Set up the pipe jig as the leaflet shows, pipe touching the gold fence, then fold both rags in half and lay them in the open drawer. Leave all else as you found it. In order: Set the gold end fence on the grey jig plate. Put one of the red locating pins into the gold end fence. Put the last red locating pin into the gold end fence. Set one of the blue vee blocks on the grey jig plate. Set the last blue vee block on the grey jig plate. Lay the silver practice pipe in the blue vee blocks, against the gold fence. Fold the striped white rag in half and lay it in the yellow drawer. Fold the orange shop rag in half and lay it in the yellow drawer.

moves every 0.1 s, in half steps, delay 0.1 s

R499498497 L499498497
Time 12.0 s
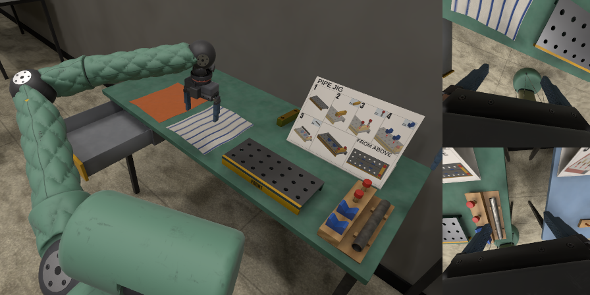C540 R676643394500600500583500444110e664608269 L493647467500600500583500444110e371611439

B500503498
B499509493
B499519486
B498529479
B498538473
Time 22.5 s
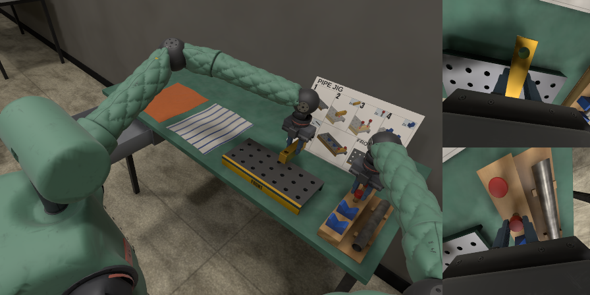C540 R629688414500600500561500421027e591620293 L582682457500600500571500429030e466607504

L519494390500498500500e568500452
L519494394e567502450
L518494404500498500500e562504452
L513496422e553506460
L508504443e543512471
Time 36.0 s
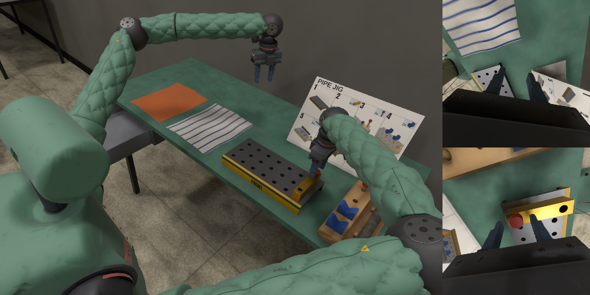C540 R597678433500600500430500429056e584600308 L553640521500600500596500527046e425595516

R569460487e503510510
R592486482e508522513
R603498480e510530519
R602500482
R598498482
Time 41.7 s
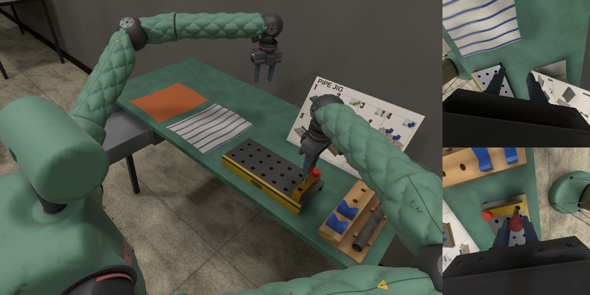C540 R578663415500600500430500428027e580590289 L553640521500600500596500527046e426595516

R499518497
R499508497
R499502497
hold
hold
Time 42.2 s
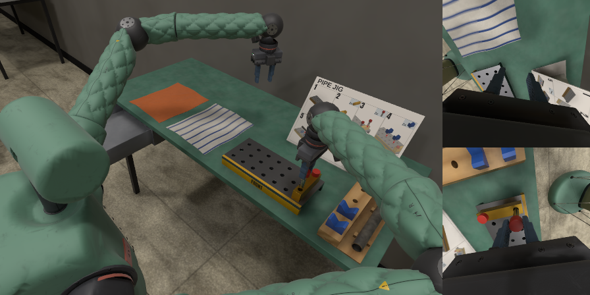C540 R578666415500600500430500428027e580591289 L553640521500600500596500527046e425595516

hold
R499500497
R499504497
R501506498
R500506500500502500500
R500508500
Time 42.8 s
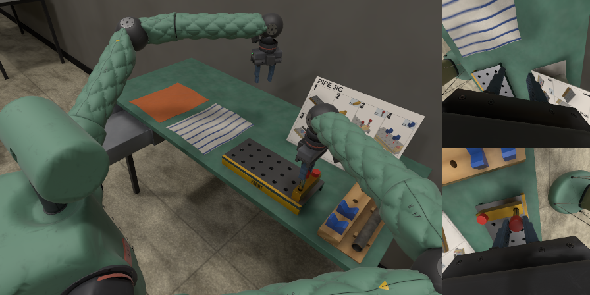C540 R579668415500600500430500428027e581592290 L553640521500600500596500527046e426595516

R499508497
R499508496
R499508496
R499508497
R499508497
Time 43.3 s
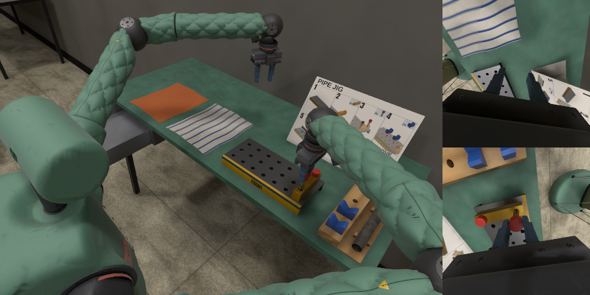C540 R578671416500600500430500429027e581593290 L553640521500600500596500527046e426595516

R499508497
R499508497
R499508497
R499508497
R499508497e503506516
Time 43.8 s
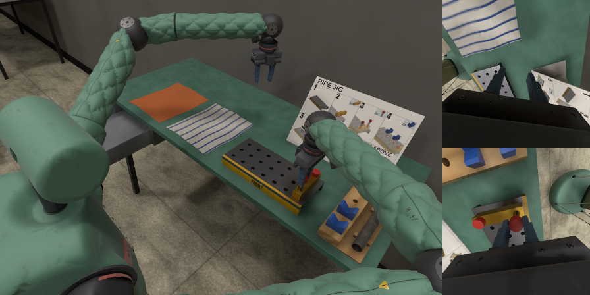C540 R578674416500600500430500429027e582595291 L553640521500600500596500527046e426595516

R499508496
R499506497
R501506498
R501508498
R499508496
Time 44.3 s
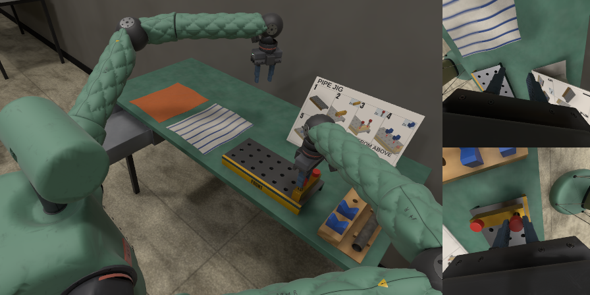C540 R579677416500600500430500429027e582595291 L553640521500600500596500527046e426595516

R499508497
R499508497
R499508497
R499508497
R499508497
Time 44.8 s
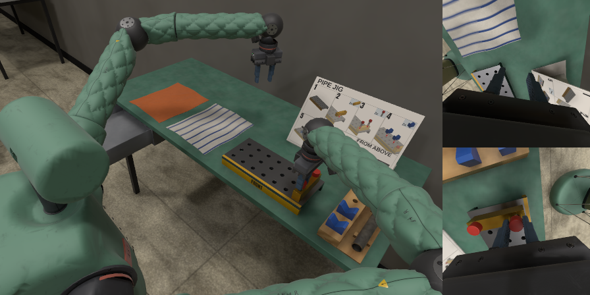C540 R579680416500600500430500429027e583596292 L553640521500600500596500527046e426595516

R499508497
R499508497
R499508497
R499508497
R499508497
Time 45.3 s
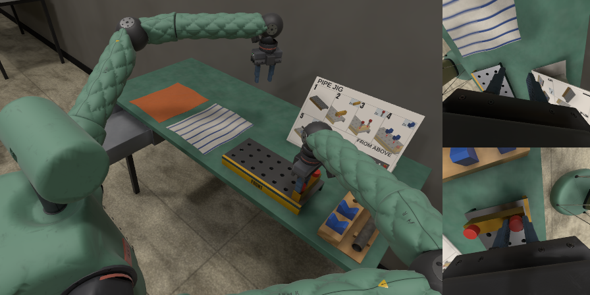C540 R579683416500600500430500429027e584598292 L553640521500600500596500527046e426595516

R499504497
hold
hold
R499496497
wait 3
R499498497500500500529
hold
hold
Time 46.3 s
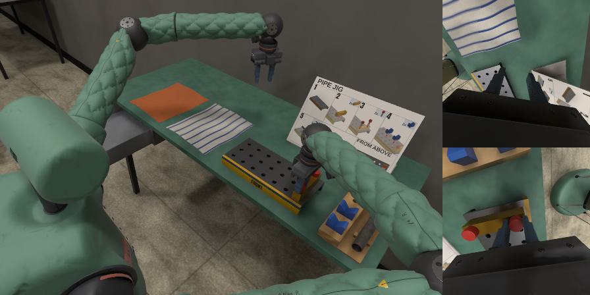C540 R579684416500600500430500429030e584598292 L553640521500600500596500527046e426595516

hold
hold
hold
R499492497
R501478498
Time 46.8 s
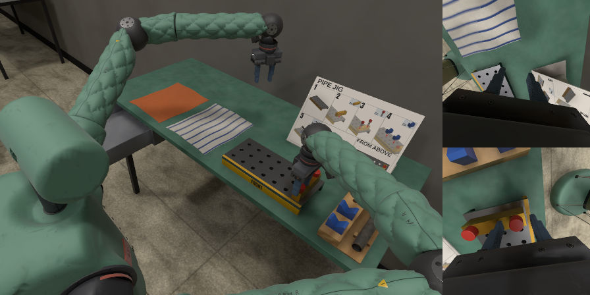C540 R578683416500600500430500429056e584598292 L553640521500600500596500527046e426595516

R503466497500496500500
R509458493501488498500
R517462489501480498504
R524476487500470500500
R526492486499464502506e509520499
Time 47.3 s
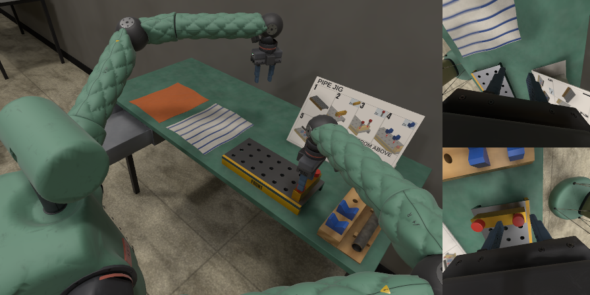C540 R583676414500600500444500417062e583598289 L553640521500600500596500527046e426595516

R531498486500464500500
R529496485500464500503
R527498484500464500500
R529498485500462500500
R531498486500462500500e509522499
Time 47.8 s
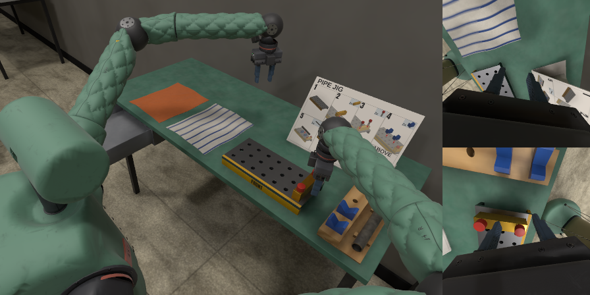C540 R591676411500600500474500403065e585602285 L553640521500600500596500527046e425595516

R531496486500464500504
R529496485501462498500
R529498485501462498503
R529498485500462500500
R531498484500464500503e508520503
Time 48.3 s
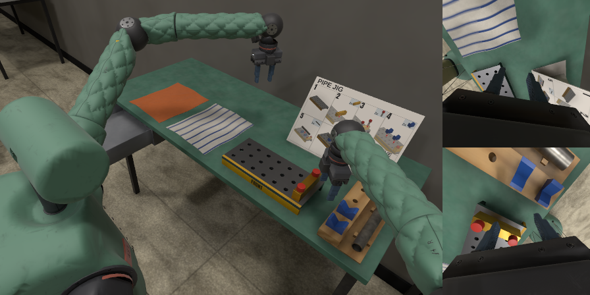C540 R598675408500600500505500400072e587606282 L553640521500600500596500527046e425595516

R531498486500464500500e508518503
R529496485500462500500e508520503
R529496485500462500500e508522503
R529498485500462500504e507520505
R531498486500462500500
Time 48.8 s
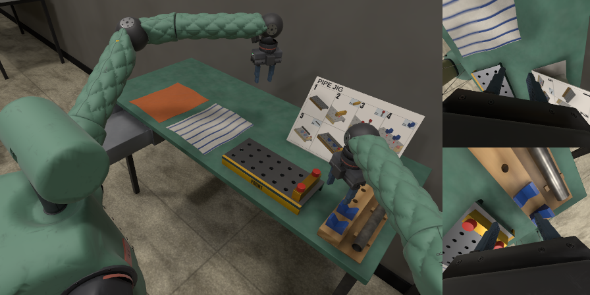C540 R606675404500600500539500408079e587609279 L553640521500600500596500527046e425595516

R531496486500464500503
R529496485500464500500
R526498486500464500500
R524500487501468498500
R519502490501476498500
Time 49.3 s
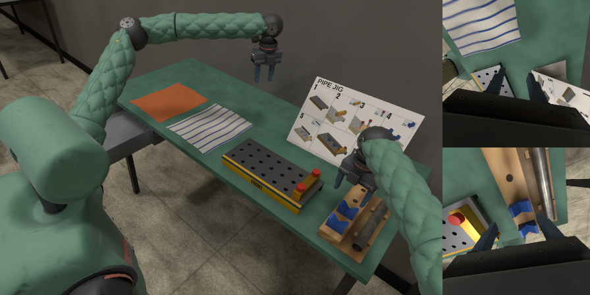C540 R614676401500600500566500425082e588613277 L553640521500600500596500527046e425595516

R513506492500484500500
R508512495500490500500e505510515
R503516497
R499514497
R499510497500500500500
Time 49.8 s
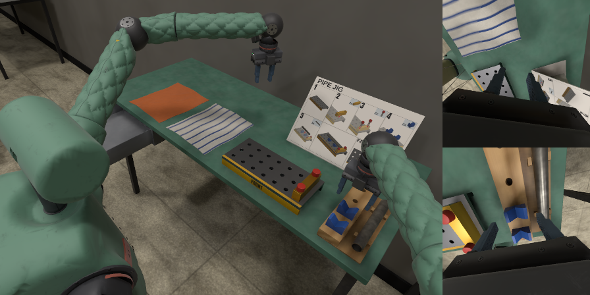C540 R616679401500600500572500431082e589615276 L553640521500600500596500527046e425594516

R499504497
R499500497
hold
hold
R499510497500498500500
R499526497
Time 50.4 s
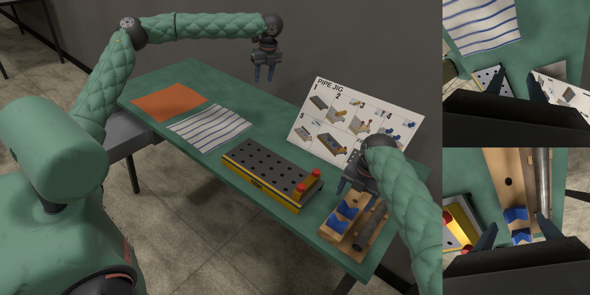C540 R616681400500600500573500431082e589616276 L553640521500600500596500527046e425594516

R497540497
R496544499
R499538497e507520517
R499526497
R499514497
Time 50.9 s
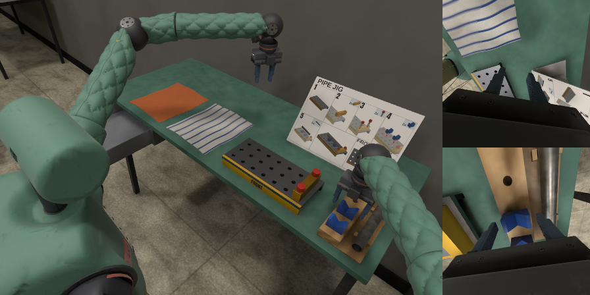C540 R616691400500600500573500432082e590620277 L553640521500600500596500527046e425595516

R499506497
hold
R499498497500500500460
R498498499500500500460
R498498499500500500460
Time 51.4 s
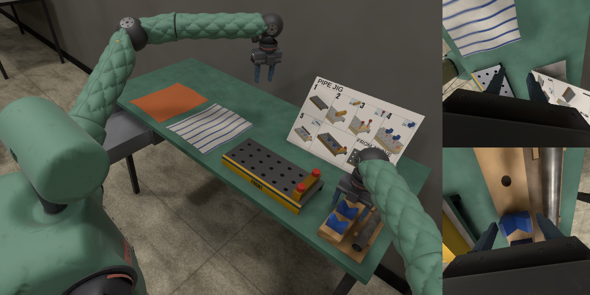C540 R616693400500600500573500432080e590621277 L553640521500600500596500527046e425595516

R499496497500500500460
R499496497500500500490
R499496497500500500490
R499496497500500500490
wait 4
R499488497
R499476497
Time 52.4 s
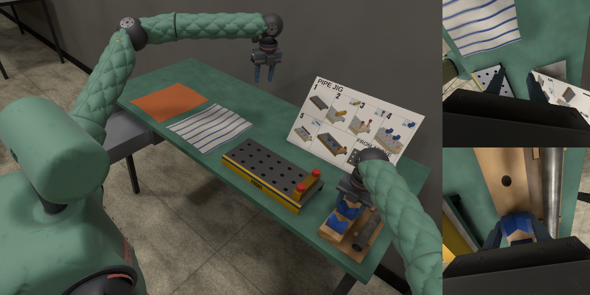C540 R616692400500600499573500432056e590621277 L553640521500600500596500527046e425595516

R498458499
R498442499
R496418501e495476513
R493406502e492466516
R483420511502512501500e493466525
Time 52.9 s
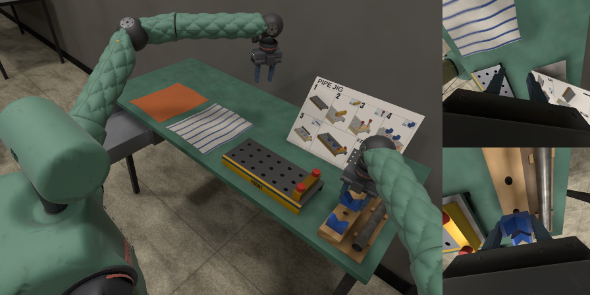C540 R615676401500600500573500432056e589614276 L553640521500600500596500527046e425595516

R474452520500526500500
R466476528500534500500
R463488531500536500500
R461494531500538500500
R459494532500538500500
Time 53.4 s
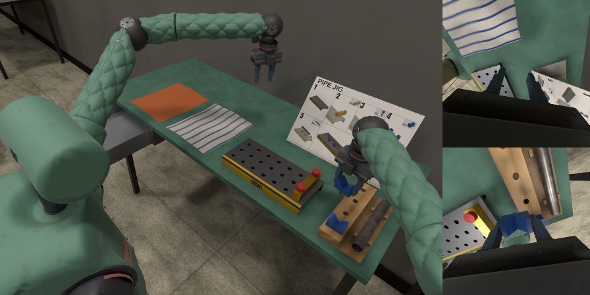C540 R607670408500600500550500413056e587608283 L553640521500600500596500527046e425595516

R459494532502538501500e499488544
R459494530502538501500
R461494531500536500500
R461496532500538500500
R461496532500538500500
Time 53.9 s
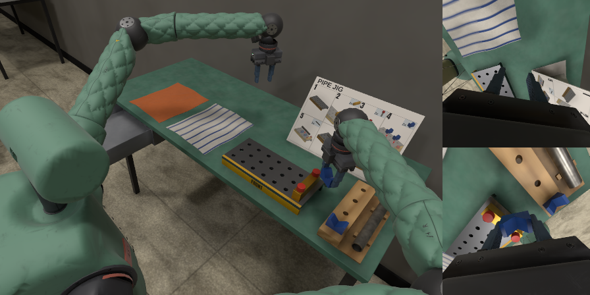C540 R596670418500600500514500401056e586604291 L553640521500600500596500527046e425594516

R459496530500538500500e494488547
R459494530500536500500e492486546
R459492532503538499500e494488547
R459494530502538501500e496492547
R461494531500538500500e493492549
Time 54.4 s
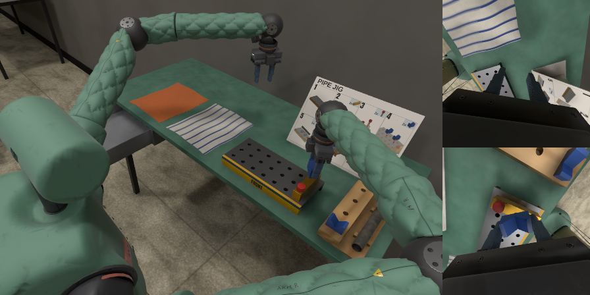C540 R586670426500600500482500402056e584598300 L553640521500600500596500527046e425594516

R461496531500536500500e492494550
R461494532500538500500e490492552
R461494531500538500500e490492550
R459494532500538500500e488490551
R459496530502536501500e489490549
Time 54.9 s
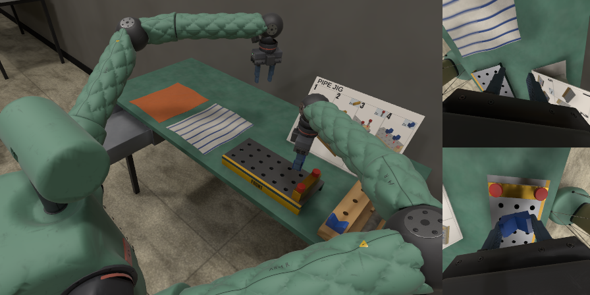C540 R576670436500600500450500414056e580593310 L553640521500600500596500527046e425595516

R464500528502536501500
R471512521501530498500
R477524517500522500500
R484534509500512500500
R495538502
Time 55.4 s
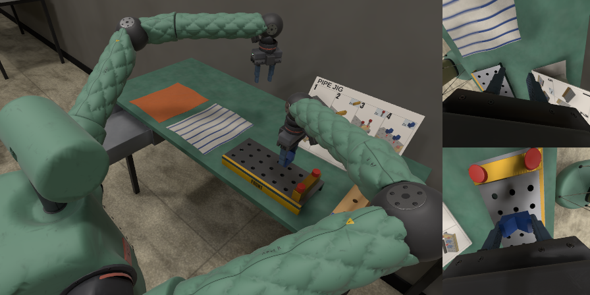C540 R569677442500600500431500428056e578592318 L553640521500600500596500527046e426594516

R499532497
R499520496
R499510496e503514516
R499504497
hold
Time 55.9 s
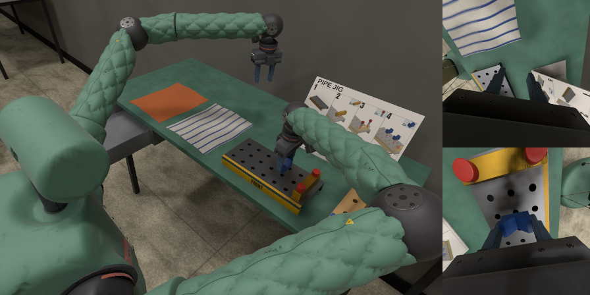C540 R569682442500600500431500428056e579595319 L553640521500600500596500527046e425594516

hold
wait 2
R501498498
R501502498
R501506498
R501506496
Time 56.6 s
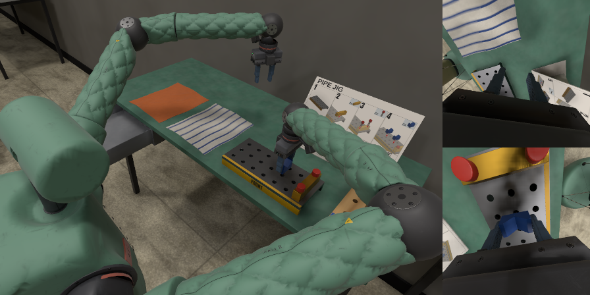C540 R569684442500600500431500428056e580596319 L553640521500600500596500527046e426594516

R501506496
R499504497
R499506497
R499506497
R499508497
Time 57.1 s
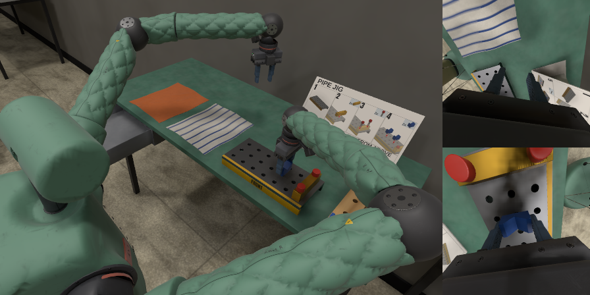C540 R569686442500600500431500428056e580597320 L553640521500600500596500527046e426594516

R501508498
R501506498
R501504498
R499506497
R499506497
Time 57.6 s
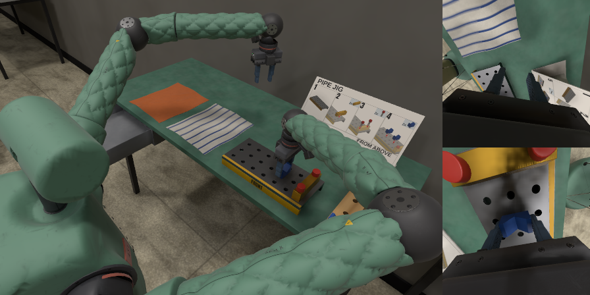C540 R569689442500600500431500428056e581599320 L553640521500600500596500527046e426594516

R499506497
R501504498
hold
hold
hold
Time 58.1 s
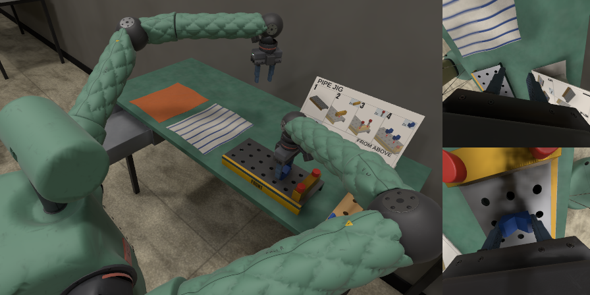C540 R569691442500600500431500428056e581599320 L553640521500600500596500527046e426594516

R499496497
hold
hold
hold
R499498497500500500528
hold
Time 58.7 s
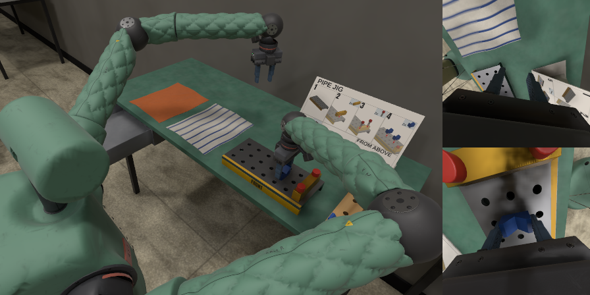C540 R569691442500600500431500428057e581599320 L553640521500600500596500527046e426594516

hold
hold
hold
R501484498
R501466498
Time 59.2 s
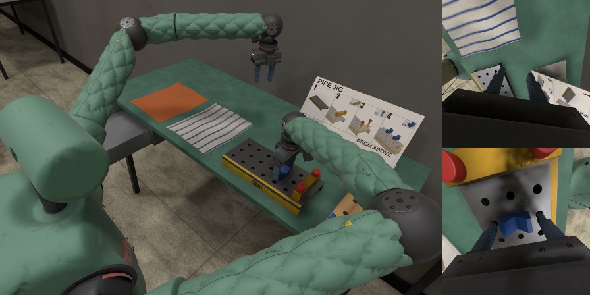C540 R569691442500600500431500428084e581599320 L553640521500600500596500527046e426594516

R503440492
R506420483500498500500e492478487
R512430472500486500500
R516458468500472500500
R523484461500464500500
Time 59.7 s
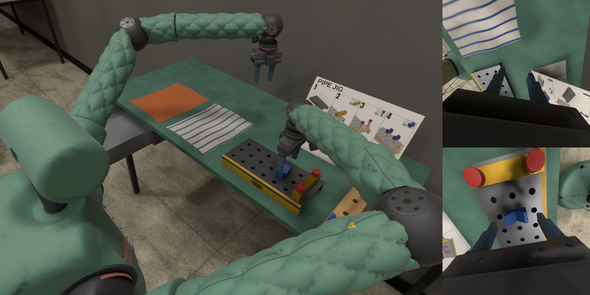C540 R572676438500600500438500421084e580594313 L553640521500600500596500527046e426595515

R527494455500462500500
R529498451500460500500e517524464
R527496450500462500500e515522465
R526496452500462500500e513522464
R527498450500462500500
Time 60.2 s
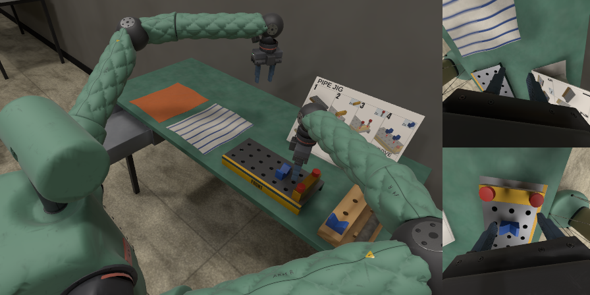C540 R578675427500600500466500406084e584598301 L553640521500600500596500527046e425594516

R529496451500462500500
R529498449500460500500
R529498451500462500500
R529498451500462500500
R526498452500462500500e507520464
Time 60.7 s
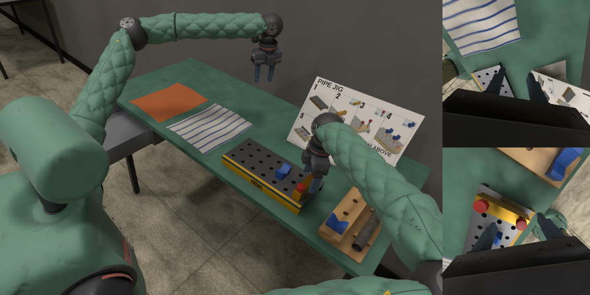C540 R587675413500600500505500400084e586604287 L553640521500600500596500527046e426595516

R526498452500462500500
R526496452500462500500
R529498451498462499500
R529496451499462497500
R528496453500462500500e503520469
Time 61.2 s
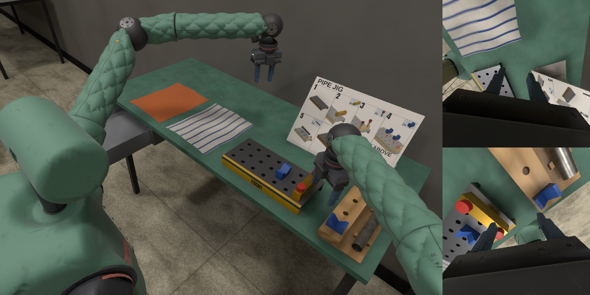C540 R593675402500600500536500407084e587608275 L553640521500600500596500527046e425595516

R527498450500462500500e502520467
R527498450500464500500e502522467
R525498454500466500500e502522471
R523498461500470500500
R517504470500476500500
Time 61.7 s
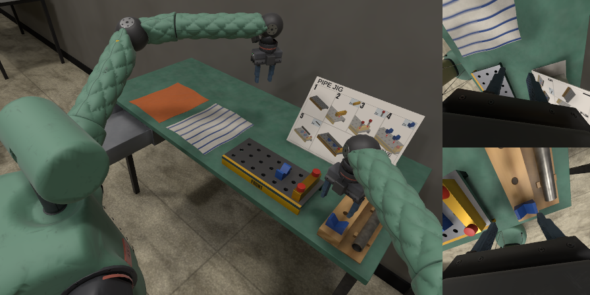C540 R601675390500600500564500423084e586612263 L553640521500600500596500527046e425595516

R509512480500484500500
R504516489500492500500
R502516494
R499512497
R498506499
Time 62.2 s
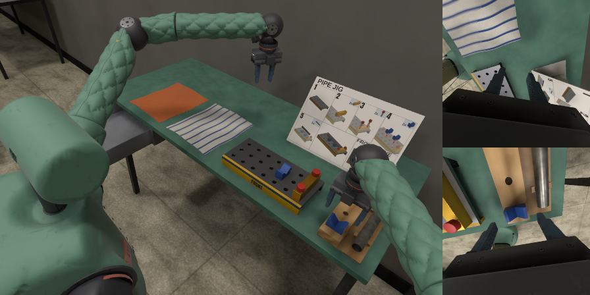C540 R603679387500600500572500430084e586615261 L553640521500600500596500527046e426595516

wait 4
R498498499
hold
R497498501
hold
hold
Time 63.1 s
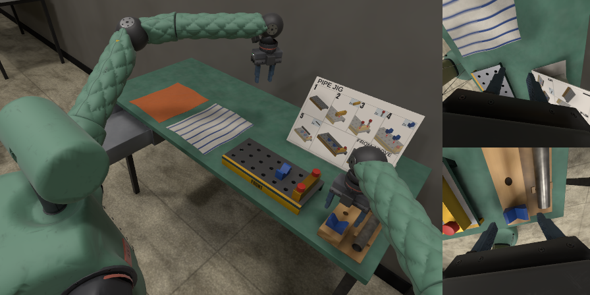C540 R603680387500600500572500430084e586616261 L553640521500600500596500527046e426595516

hold
R499510497500498500500
R499526497
R499540497500498500500e508516518
R498544499
R498536499
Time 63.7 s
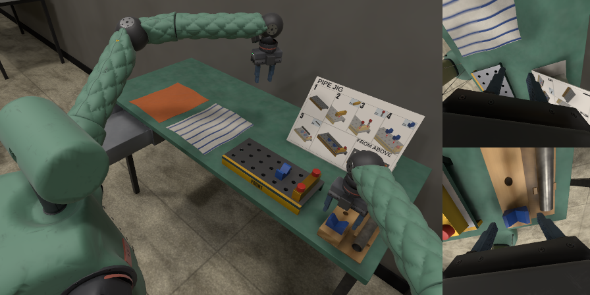C540 R603687387500600500573500431084e587618262 L553640521500600500596500527046e426595516

R499526497
R499516497
R499508497
hold
hold
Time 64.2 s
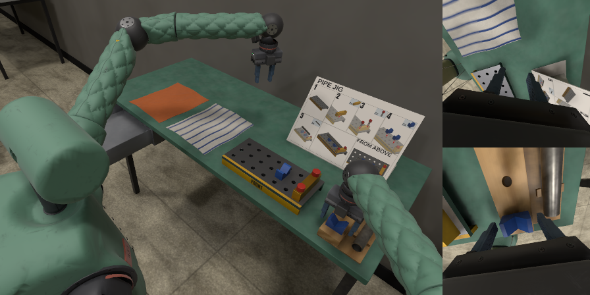C540 R603693387500600500573500431084e588620262 L553640521500600500596500527046e425595516

R498498499500498500460
R498498499500498500460
R498496499500500500460
R499496497500500500460
R499496497501500498490
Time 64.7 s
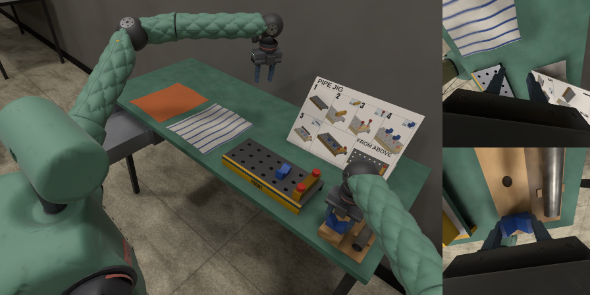C540 R603693387500600500573500432056e588620262 L553640521500600500596500527046e426595516

R499496497501500498490
R498496499500500500490
hold
hold
hold
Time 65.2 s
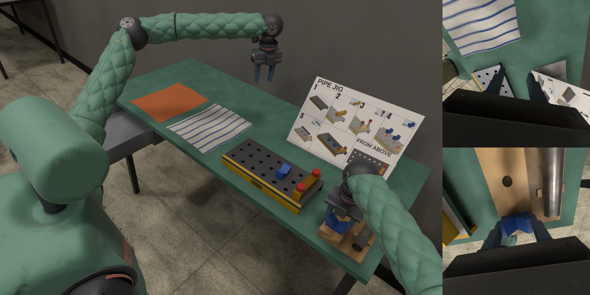C540 R603693387500600500573500432056e588620262 L553640521500600500596500527046e425595516

hold
R499486497
R499476497
R498458499
R498444499e497480514
R498418499e495470515
R497402501500502500500e493466514
